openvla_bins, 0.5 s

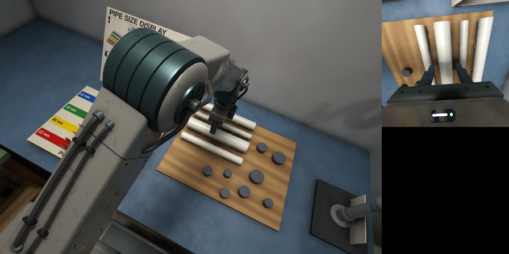R 91 -9 736, -9 55 83, 43 -73 53, 55. Base. Camera 1493, 9 -55 -83

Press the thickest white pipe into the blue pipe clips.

135 153 157 128 128 128 127 128 128 128
